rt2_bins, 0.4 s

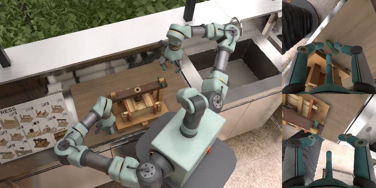R 331 -338 307, 0 0 -100, -57 -82 0, 59, tips 0 -38 146, 32 18 146, -33 19 146. L 442 70 62, 0 1 -100, 72 70 0, 33, tips 0 25 147, 21 -12 147, -21 -12 146. Base. Camera -120 463 1352, 36 -44 -82, -77 -64 0

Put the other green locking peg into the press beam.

0 128 128 128 128 128 128 149 128 128 128 128 128 128 128 128 128 130 125 125 128 128 133 195 128 128 128 128 128 128 128 128 128 128 128 128
